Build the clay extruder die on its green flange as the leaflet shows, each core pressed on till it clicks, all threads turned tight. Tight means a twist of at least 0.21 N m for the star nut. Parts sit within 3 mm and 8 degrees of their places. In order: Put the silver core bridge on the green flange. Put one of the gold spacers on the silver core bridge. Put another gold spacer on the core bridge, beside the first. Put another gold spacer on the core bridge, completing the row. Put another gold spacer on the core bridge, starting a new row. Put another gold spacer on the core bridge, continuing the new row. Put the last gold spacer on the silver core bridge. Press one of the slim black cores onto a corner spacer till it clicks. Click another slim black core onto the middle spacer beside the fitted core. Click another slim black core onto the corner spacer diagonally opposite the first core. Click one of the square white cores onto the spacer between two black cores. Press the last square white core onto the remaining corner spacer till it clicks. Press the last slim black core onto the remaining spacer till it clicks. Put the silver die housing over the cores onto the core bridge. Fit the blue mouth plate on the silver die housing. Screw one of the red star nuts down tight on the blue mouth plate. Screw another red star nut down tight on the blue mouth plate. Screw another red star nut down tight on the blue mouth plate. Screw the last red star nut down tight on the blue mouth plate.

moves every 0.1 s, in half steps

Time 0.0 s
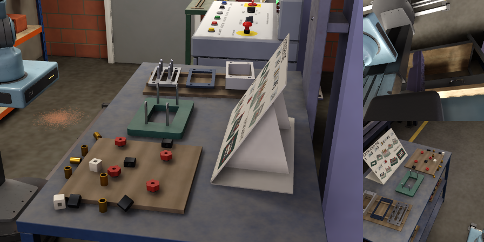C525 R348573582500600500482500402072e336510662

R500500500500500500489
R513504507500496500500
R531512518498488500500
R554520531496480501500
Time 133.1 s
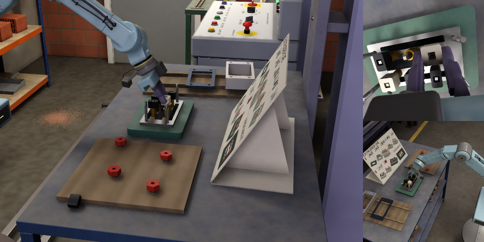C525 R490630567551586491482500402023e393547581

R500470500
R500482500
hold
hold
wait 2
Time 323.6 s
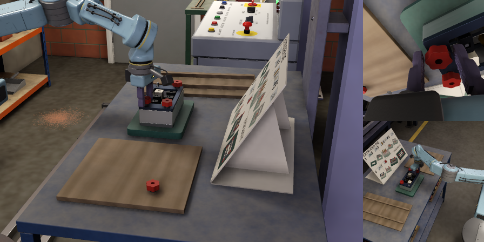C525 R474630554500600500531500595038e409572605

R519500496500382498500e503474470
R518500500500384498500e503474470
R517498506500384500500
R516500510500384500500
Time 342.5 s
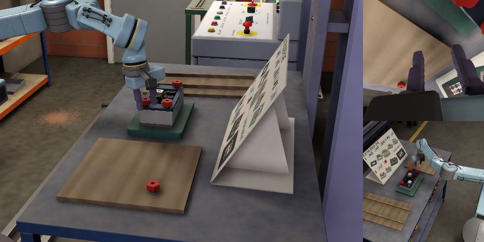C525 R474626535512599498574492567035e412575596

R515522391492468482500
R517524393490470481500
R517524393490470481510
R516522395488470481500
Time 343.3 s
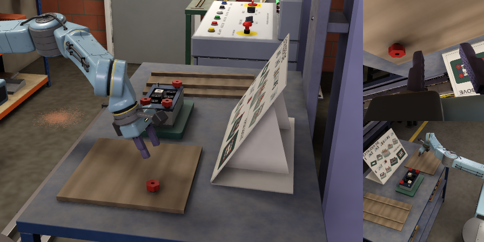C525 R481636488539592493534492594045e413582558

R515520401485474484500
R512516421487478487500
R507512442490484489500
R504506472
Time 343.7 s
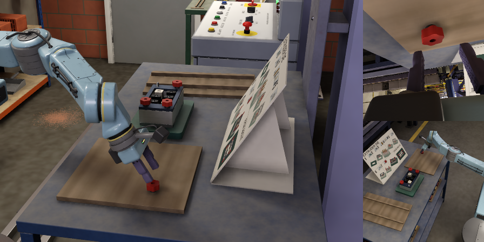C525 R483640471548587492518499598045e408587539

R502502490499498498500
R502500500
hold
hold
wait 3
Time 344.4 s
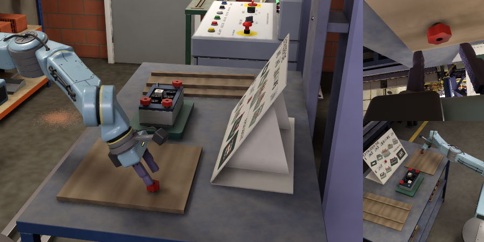C525 R483640470549587492517500599045e407587537

R502500500
hold
hold
hold
R499514506
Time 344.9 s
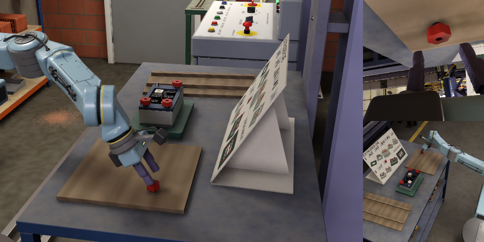C525 R483640470549587492517500599045e407587537

R500528510498500500492e508514520
R502534511
R501530504500500500500
R500518502
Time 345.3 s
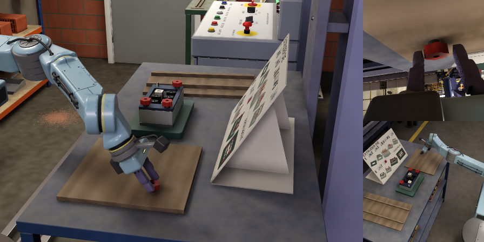C525 R484646471550586492517500599037e408591540

R500508502500500500463
hold
R500500502
hold
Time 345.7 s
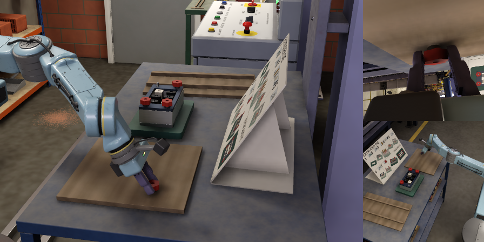C525 R483647472550586492517500599029e408591540

hold
hold
hold
R500498500
R500494500
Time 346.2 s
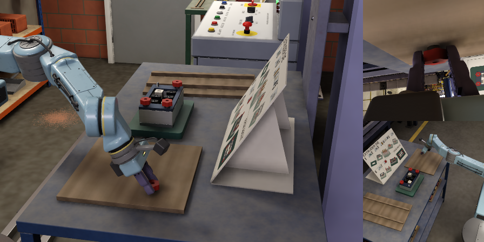C525 R483647472550586492517500599029e408591540

R500478500
R500460508495494503500
R498452534479468510500e516470547
R498458563464444514500
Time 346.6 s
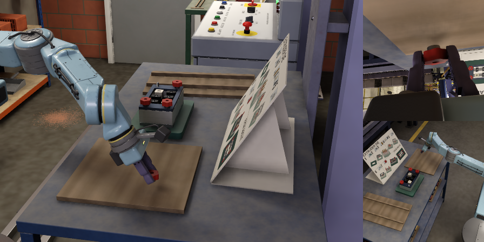C525 R483640475548587491506507600029e410586545

R498470580455430518500
R495480581454426522500
R495484581455424524500
R495486581457424525500e506480588
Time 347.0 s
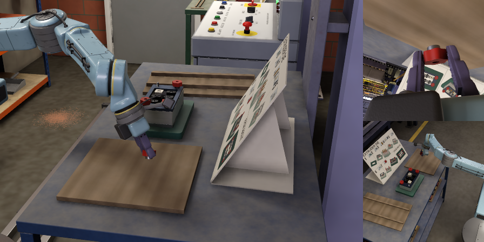C525 R483635492541590485452535580029e414578565

R495488583459422527500
R497488583459422527500
R497486582461422528500
R497486583464420531500
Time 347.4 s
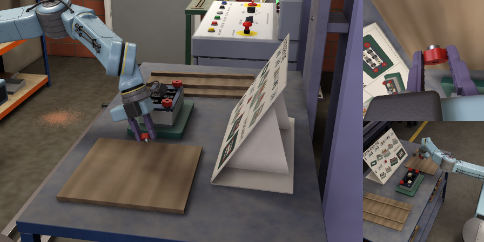C525 R482631509533592479412538527029e413573583

R495488583466420533500e490484570
R495486583467420533500
R497486583469420534500
R495486581469420534500
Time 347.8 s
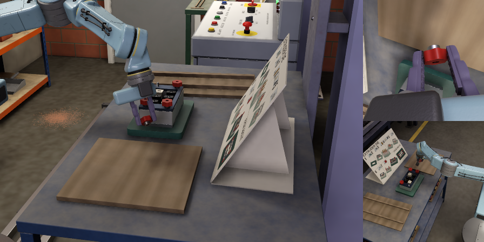C525 R481628527524593473408513464029e410568597

R496486579473422535500
R497486582475422537500e482484549
R495486581476422540500e483490547
R495486583478420540500e482486543
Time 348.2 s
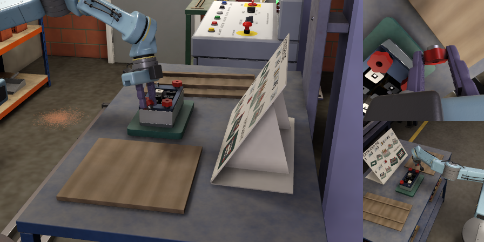C525 R481625545515593467446480418029e406564609

R496484579480422541500
R496484579482422541500
R495486581484422543500
R495484581488422544500
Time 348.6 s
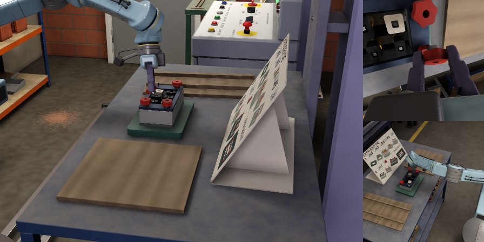C525 R480622562507592461509460409029e402560615

R495486581489422547500e489496520
R496486579489422547500
R497488582491424549500
R496488579492426550500
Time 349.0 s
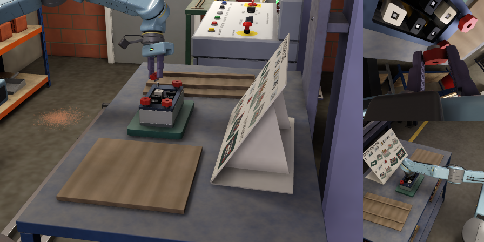C525 R479619580498589455570469436029e401559619

R496500577496428551500
R497512573499432547500
R499528549499452533500
R498538526500476518500
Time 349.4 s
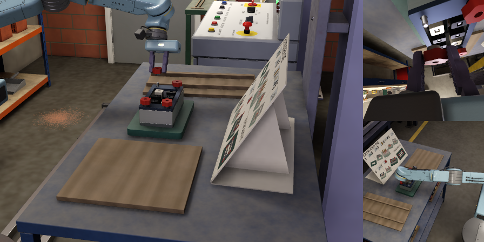C525 R479621595492587451597496477029e402564620

R500526510500490508500
R500510502
hold
hold
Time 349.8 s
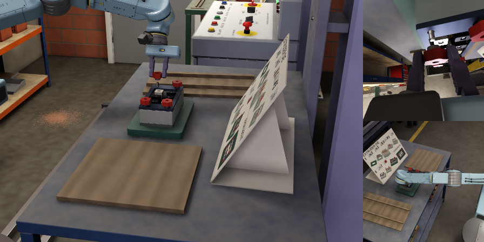C525 R478625596491586451598500482029e402567620

hold
R500508498
R500518498
R500522500498500500500
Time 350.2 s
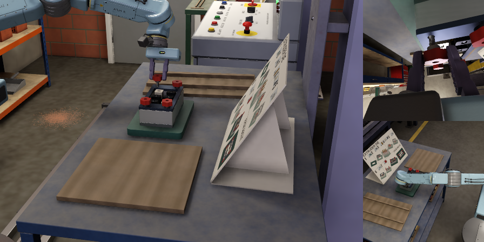C525 R479627596491586450598500482029e403567620

R500520500e500516508
hold
hold
R502502500
hold
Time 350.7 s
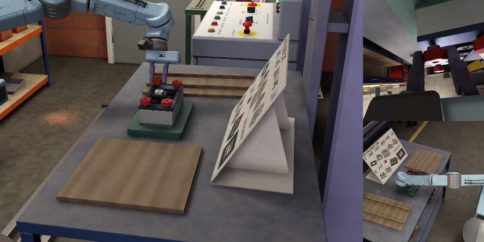C525 R478629596491586450598500481029e403569621

R502502500500500500510
R500500500500500500508
R500498500506500499500
R498498500530500495500
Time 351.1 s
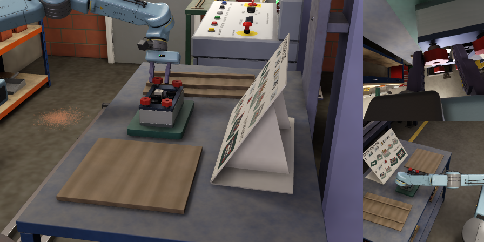C525 R478629596491587451598500481037e402569621

R496502499556500490500
R496502501569500487500
R499502504567500487500e499428436
R501500504541500491500
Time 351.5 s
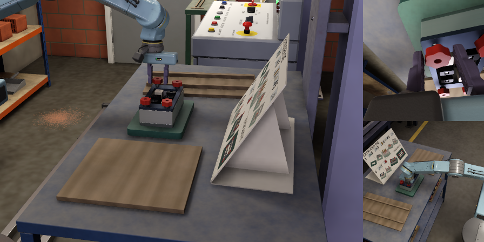C525 R478630596499600494598500481037e401552610

R501498502515500497500
R503500503
R506500499500508500463
R505502503500548500500
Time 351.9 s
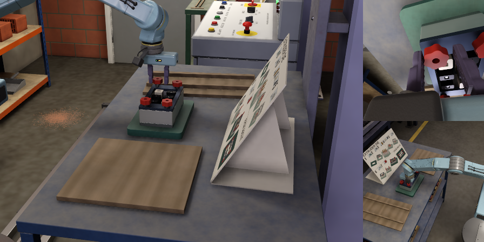C525 R478629596500600500598500479037e402551608

R508500510500590500500
R511500513500610500500
R512500511500614500500e504534528
R515500508500612500500e507540524
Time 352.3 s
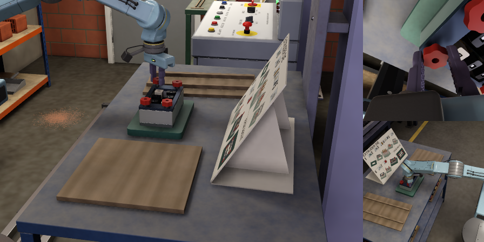C525 R480629599500600500557500418029e402556613

R515500506500608500500e508538516
R516500502500608500500e510538511
R516500500500610500500
R517500498500608500500
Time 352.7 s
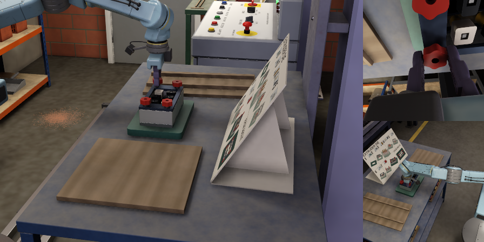C525 R483630599500600500480500402029e403564616

R516500493500610500500
R514500491500608500500
R513500489502608500500e511534496
R511500488502608500500
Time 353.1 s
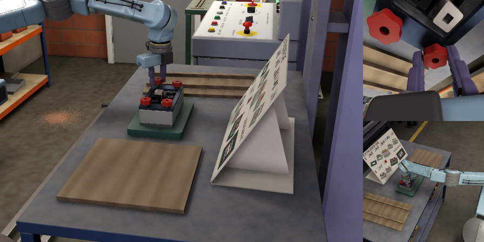C525 R485630598500600500415500447029e405571616

R507500487500608500500
R506500485500608500500
R501500486500610500500e503524503
R499502485500612502500e503530503
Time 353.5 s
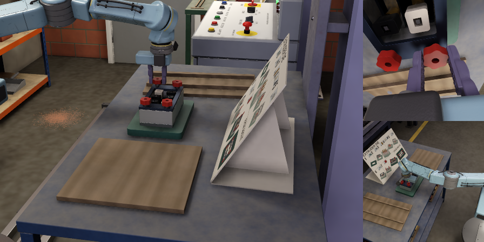C525 R485630595500600500403500526029e406575616

R497502487500614502500
R493502488500614500500
R492502490500614500500
R489502493502614500500e499530514
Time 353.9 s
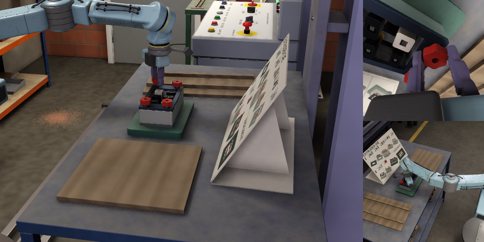C525 R484630593500600500456500590029e406580619

R489502495502614500500
R488502499500614500500
R489502502500614500500
R488502506500616500500e494536515
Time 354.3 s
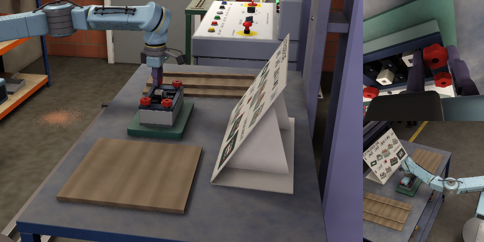C525 R481630592500600500538500593029e405586623

R492502506500598500500e495532511
R497502503500554500500e499516504
hold
R502502500500504500500
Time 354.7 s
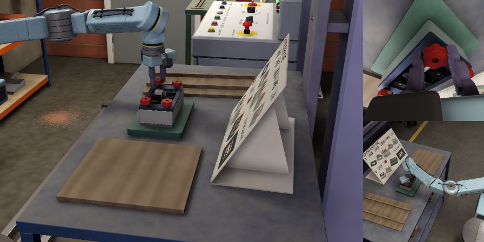C525 R479630593500600500574500567029e404590624

hold
hold
R500502498500500500510
R499502498500492500508
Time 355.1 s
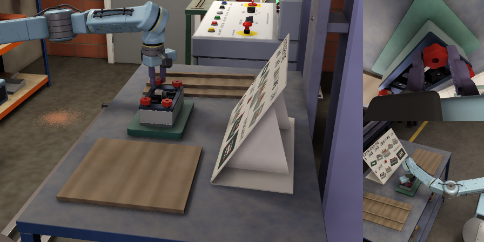C525 R479630593500600500574500567029e404590624

R502502492500454500500
R509498490500412500500e505474487
R512498491500390500500e508470481
R515500495500384500500e509472479
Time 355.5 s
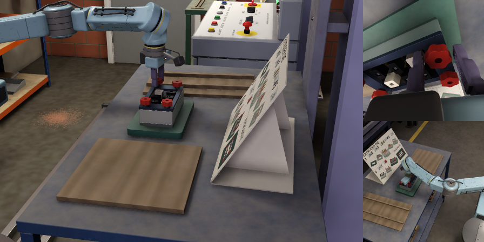C525 R481630591500600500528500596037e405586622

R518498500500382498500e507470479
R518500504500384498500e509474479
R517498508500384500500e507474477
R514500511500382500500e507478479
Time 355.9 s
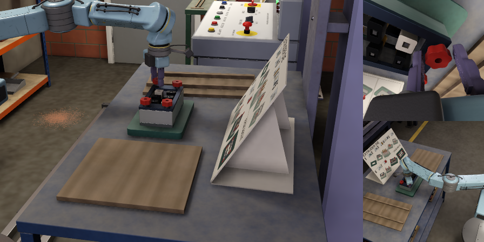C525 R484630592500600500443500582037e406580618

R511500513500386500500e504484484
R509500514500388500500
R506500518500388500500
R502498519500390498500
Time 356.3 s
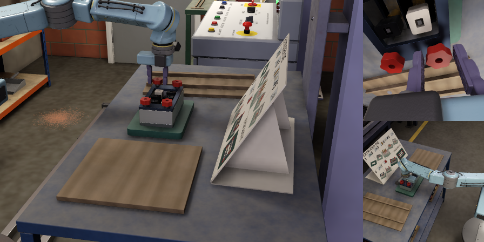C525 R487630595500600500400500510037e407575614

R496498518500392498500
R492500517498392500500e492478508
R491500514498394500500e491482510
R489500512500392500500e492476506
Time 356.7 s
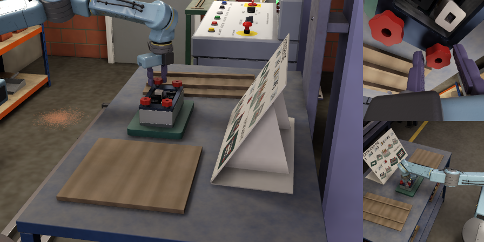C525 R485630599500600500425500434037e405570616

R488498509500394500500e491470504
R484500507500394500500e489468504
R483500504500394500500
R484500500500394498500
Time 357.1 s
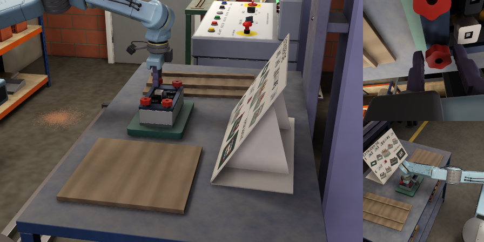C525 R482630600500600500495500400037e403563616

R484500496499394498500
R483500494498392500500e492464490
R486498491500390500500e493468484
R489500487500390500500
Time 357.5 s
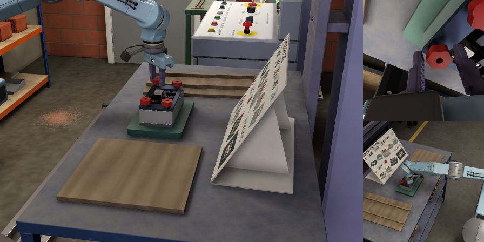C525 R479630599500600500570500428037e401555613

R492500484500388498500
R493498484500388498500
R498498483500390500500e502480466
R503500488500418500500
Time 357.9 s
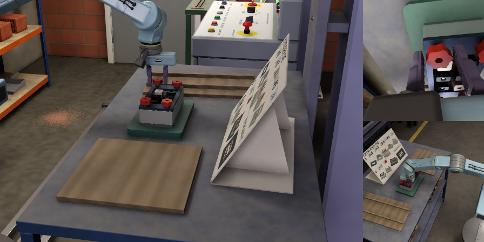C525 R477630596500600500600500505037e401549606

R507500496500464500463
R505500503500522500500
R502502509500576500500
R501502513500604500500
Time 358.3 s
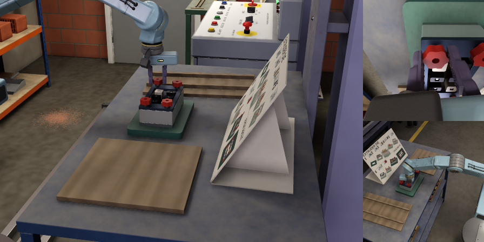C525 R478630596500600500600500495030e402550606

R505502514500614500500e499528539
R507502512500614500500e499534539
R510502511500614502500e501536531
R510502509500614502500
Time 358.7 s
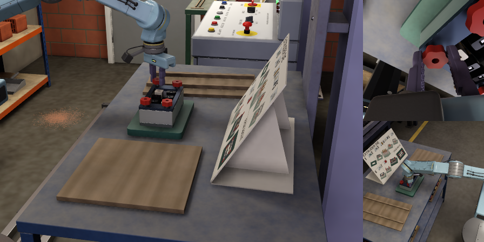C525 R480630599500600500562500422029e402556613

R511502507500610500500
R512502503500608502500
R512502501501610502500e508540508
R513502499502610500500e511540507
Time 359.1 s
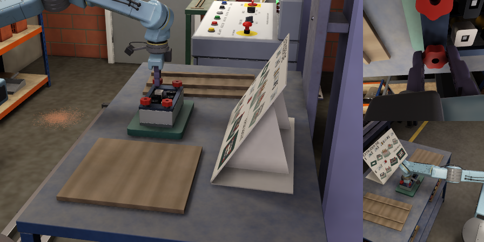C525 R483630599500600500485500401029e403564616

R512502494502610500500e510536502
R512502493502610500500
R508502492502608500500
R507502489502606500500
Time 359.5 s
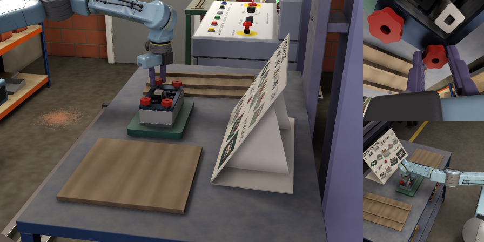C525 R485630598500600500417500444029e405570616

R505502489502608500500e506528499
R503502486502612500500e506530501
R499502487500614500500e505526505
R497502487500612500500e500522508
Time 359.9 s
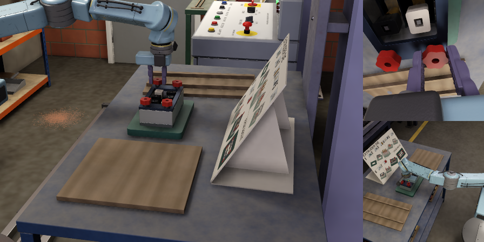C525 R485630595501600500403501524029e406576617

R494502488502612500500e500522508
R492502490502614500500e500522510
R490502491502614500500e497522514
R489502495501612502500e495526513
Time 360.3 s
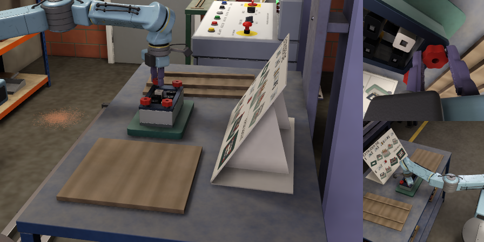C525 R484630593501600500454501589029e406581619

R486502497501612502500e494528515
R488502499502612500500e494528515
R487502501500606500500e494526515
R493502503500568500500e498518510
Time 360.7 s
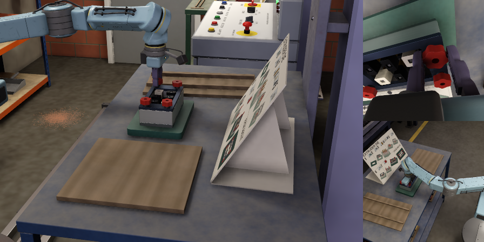C525 R481630592500600500534500594029e405586623

hold
hold
hold
R500502498500500500510
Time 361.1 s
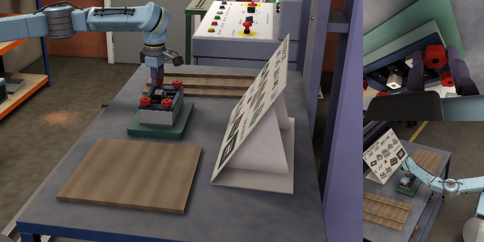C525 R480630593500600500543500590029e404587623

R501502496500492500508
R506502493500452500500
R512500493500408500500
R517498496500388498500e507472479
